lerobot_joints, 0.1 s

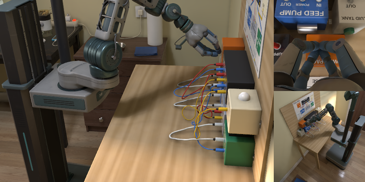R joints 19 -79 19 111 38 12 -13, 626 249 981, 74 9 -66, 38 76 53, 4, tips 0 -12 158, 12 0 158, 0 11 158, -12 0 158. Torso joints 556. Base. Camera 676 -1212 1551, -24 85 -47, 97 25 -5
{"j1.pos": 18.9, "j2.pos": -78.8, "j3.pos": 19.2, "j4.pos": 111.4, "j5.pos": 37.7, "j6.pos": 12.1, "j7.pos": -12.7, "grip.pos": 2, "thumb_x.pos": 0.0, "thumb_y.pos": -11.6, "thumb_z.pos": 157.9, "index_x.pos": 12.1, "index_y.pos": 0.0, "index_z.pos": 158.0, "middle_x.pos": 0.0, "middle_y.pos": 11.3, "middle_z.pos": 158.4, "ring_x.pos": -12.4, "ring_y.pos": 0.0, "ring_z.pos": 158.0, "t1.pos": 555.7, "forward.pos": 0.0, "left.pos": 0.0, "turn_left.pos": 0.0}

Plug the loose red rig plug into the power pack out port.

{"j1.pos": 19.0, "j2.pos": -79.0, "j3.pos": 19.1, "j4.pos": 111.6, "j5.pos": 37.8, "j6.pos": 12.1, "j7.pos": -12.6, "grip.pos": 17, "thumb_x.pos": 0.0, "thumb_y.pos": -23.9, "thumb_z.pos": 157.4, "index_x.pos": 23.8, "index_y.pos": 0.0, "index_z.pos": 157.5, "middle_x.pos": 0.0, "middle_y.pos": 23.9, "middle_z.pos": 157.9, "ring_x.pos": -23.5, "ring_y.pos": 0.0, "ring_z.pos": 157.5, "t1.pos": 555.7, "forward.pos": 0.0, "left.pos": 0.0, "turn_left.pos": 0.0}
